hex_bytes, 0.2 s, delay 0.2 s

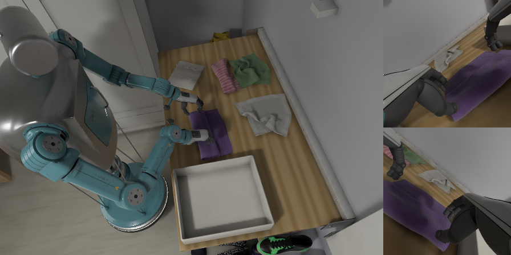R -61 1046 591, 7 99 13, 98 -9 18, 41, tips 15 19 124, 21 75 126, 4 75 125. L -102 1046 767, 10 99 -10, -98 8 -20, 41, tips 15 -19 124, 21 -75 125, 4 -75 126. Base. Camera 1915, -9 84 54, 99 11 0

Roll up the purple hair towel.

8027B584671E8047FD8997FF7F48008008108008008008007E98598468E880380D88780180C8008017F38007FF7F4801800800800
